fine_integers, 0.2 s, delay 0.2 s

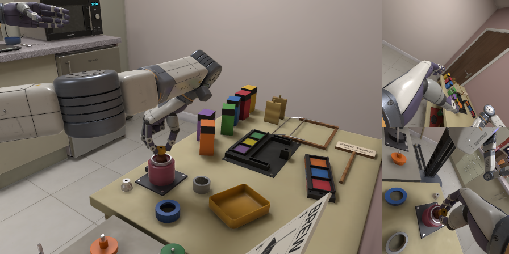R 547 -403 100, 1 1 -100, -72 70 0, 16, tips 14 30 124, 23 61 125, 6 61 125, -10 42 56, -22 41 51. L 587 48 386, 28 -94 -17, -96 -27 -6, 96, tips 15 12 123, 21 -106 124, 4 -106 125, -13 -107 122, -28 -104 102. Camera 30 -847 471, 75 51 -42, 57 -82 2
54711,-40264,10030,-12230,28853,48,1606,1437,2974,12380,2336,6095,12550,573,6066,12519,-974,4204,5622,-2182,4110,5102,58747,4835,38560,15395,-12252,13528,9600,1503,1195,12310,2112,-10563,12425,396,-10616,12531,-1257,-10692,12153,-2815,-10436,10223

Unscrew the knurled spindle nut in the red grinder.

54715,-40261,10129,-19743,24384,-34,335,1465,2952,12384,2338,6146,12550,574,6099,12512,-972,4214,5621,-2112,4028,5182,58671,4869,38582,15385,-12259,13530,9600,1503,1195,12310,2112,-10563,12425,396,-10616,12531,-1257,-10692,12153,-2815,-10436,10223
